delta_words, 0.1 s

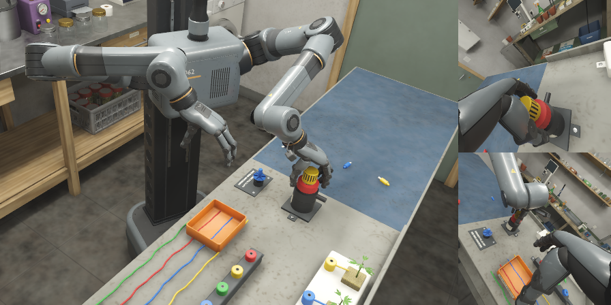R 12 654 867, 0 100 0, 97 0 -25, 96, tips 17 -13 122, 29 106 123, 6 107 125, -18 107 121. L 299 787 929, 0 100 1, -99 0 -17, 70, tips 17 -5 124, 28 -92 125, 6 -90 125, -16 -86 121. Base. Camera 887, 6 60 79, 100 -10 0

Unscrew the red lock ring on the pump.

R right 1 away 1 tipaway 0 L right 1 down 1 away 1 cw 28 close 4t501499500i500505500m500502500r500499500 B500500500
